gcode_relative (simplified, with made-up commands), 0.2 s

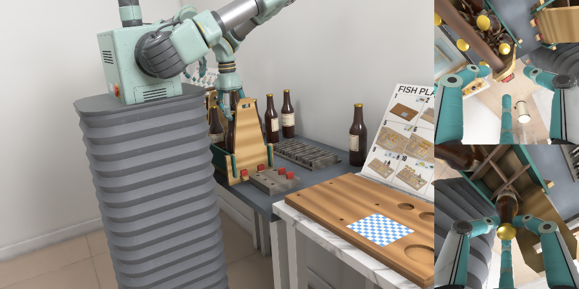R 300 -52 237, -1 -1 -100, 33 -94 0, 25, tips 0 -21 146, 17 10 146, -19 10 146. L 346 320 348, 0 -3 -100, 0 -100 3, 63, tips 0 39 147, 34 -20 147, -34 -20 147. Base. Camera -257 -1132 538, 39 86 -31, 89 -44 -11

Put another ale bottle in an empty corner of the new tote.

T1 G91 G1 X0.0 Y0.0 Z0.0 A0.0 B0.0 C0.0 S31.1
T1 M100 (thumb) 0.0 -3.7 0.2
T1 M100 (index) 2.7 1.9 0.3
T1 M100 (middle) -2.7 2.0 0.3
T2 G91 G1 X0.0 Y0.0 Z0.0 A0.0 B0.0 C0.0 S62.4
